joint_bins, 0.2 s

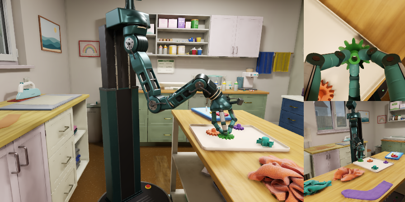R joints -14 18 108 22 -81 136, 530 115 75, 31 -1 -95, -51 -84 -15, 14, tips 0 -16 151, 14 8 151, -12 7 150. Torso joints 665. Base. Camera 899 -632 351, -75 64 -19, 65 76 2

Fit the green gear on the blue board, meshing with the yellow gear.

116 132 142 125 110 137 36 128 128 128 128 128 128 128 128 128 128 128 128 128
